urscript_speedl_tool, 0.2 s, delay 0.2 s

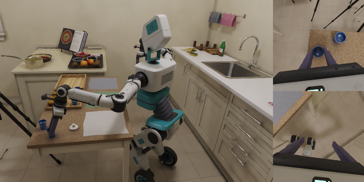R 80 604 1772, 0 100 0, 63 0 77, 128. L -461 699 876, -34 93 -15, -39 0 92, 45. Base. Camera 744, 2 44 90, 100 -4 0

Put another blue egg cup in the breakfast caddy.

speedl(in_tool([0.000, 0.000, 0.000, 0.00, 0.00, 0.00]), a=5) # right
rq_move(0) # right
speedl(in_tool([0.033, 0.001, -0.085, 0.00, 0.00, 0.00]), a=5) # left
rq_move(170) # left
set_base([0.000, 0.000, 0.00])
